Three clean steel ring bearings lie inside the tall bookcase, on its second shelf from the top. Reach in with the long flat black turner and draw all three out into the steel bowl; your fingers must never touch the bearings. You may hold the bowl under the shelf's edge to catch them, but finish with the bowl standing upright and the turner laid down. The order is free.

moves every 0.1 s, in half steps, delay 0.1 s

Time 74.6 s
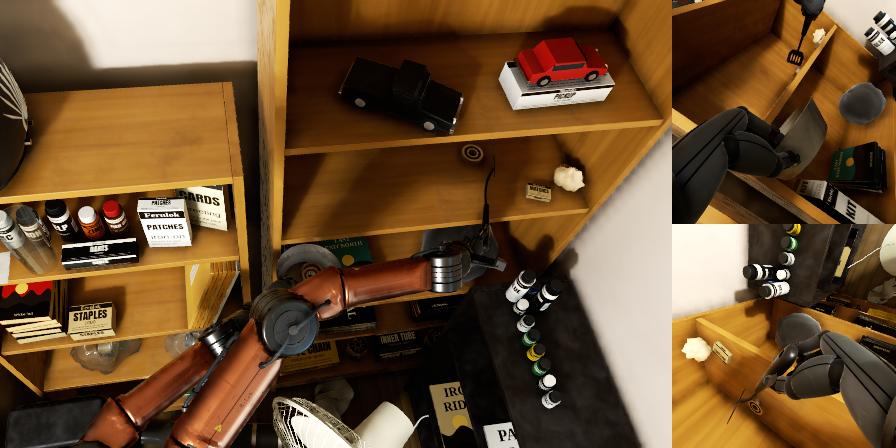C558 R602757408547500588520597489001t515532605i519563609m506527573r491536547e503726342 L507789381532585542448553433000t512467604i517457606m501458605r490455601e429754287

R508502499489474489500
R506498501489474491500
R504496502487474493500
R504496500487476493500
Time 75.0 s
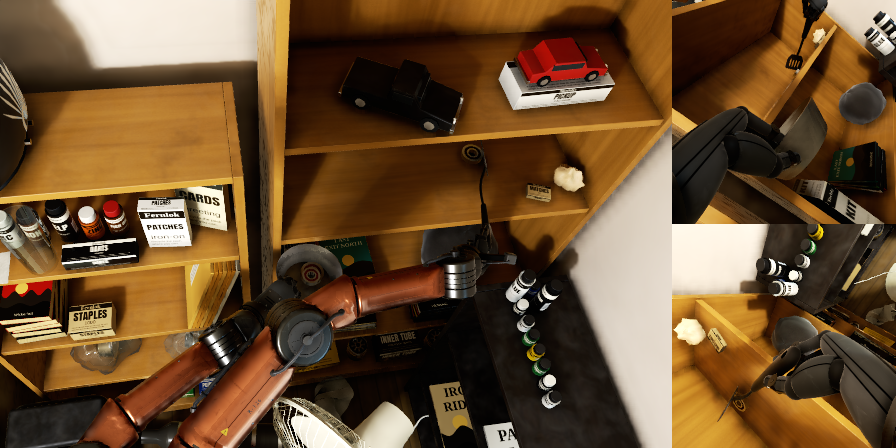C558 R603757409529506595529595485001t515532605i519563609m506527573r491536547e510730338 L507789381532585542448553433000t512467604i517457606m502458605r490455601e429754287

R500498500489480495500
R496498498492482499500
R492498499496484500500
R492496497498486500500
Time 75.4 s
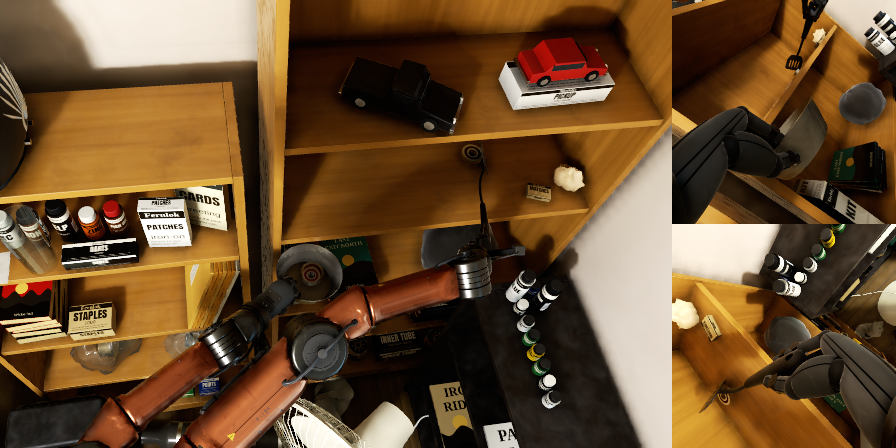C558 R602757409516512598533593483001t516532605i519563609m506527573r491536547e515733335 L507789381532585542448553433000t512467604i517457606m502458605r490455601e429754287

R490494497498488500500
R486494497498488500500
R484492496498486500500
R485492495500486500500
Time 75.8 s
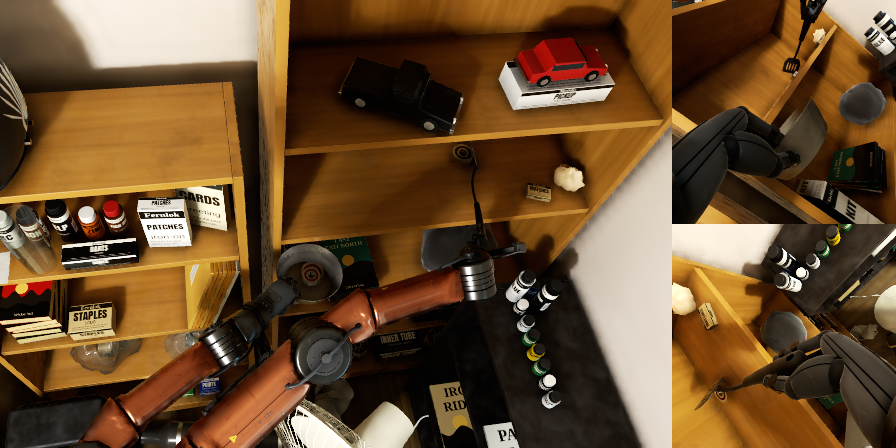C558 R599756409507514599534593485001t516532605i520563609m506527573r491536547e516732333 L507789381532585542448553433000t512467604i517457606m502458605r490455601e429754287

R485494493500488500500
R483494494498488500500
R484494496498486500500
R485494493498484498500
